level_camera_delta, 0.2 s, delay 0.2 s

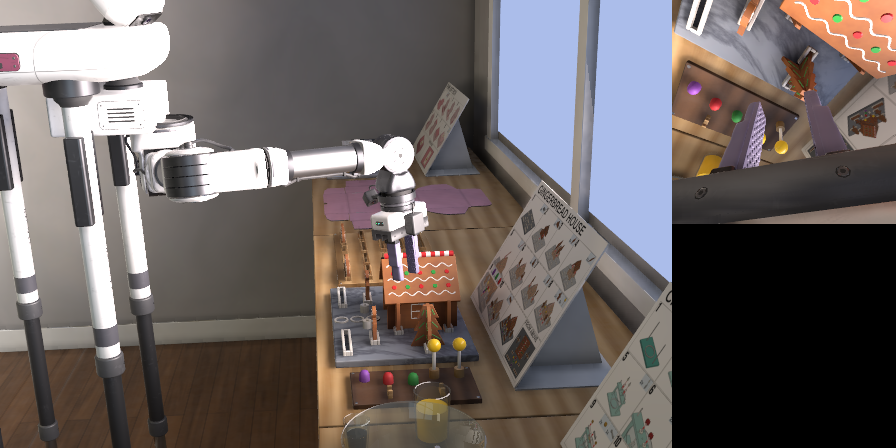R 110 560 1483, 10 99 -6, 67 -2 74, 36. Base. Camera 1529, -1 30 95, 100 4 0

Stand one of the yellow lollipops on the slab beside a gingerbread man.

R526514415495466496500 B500500500
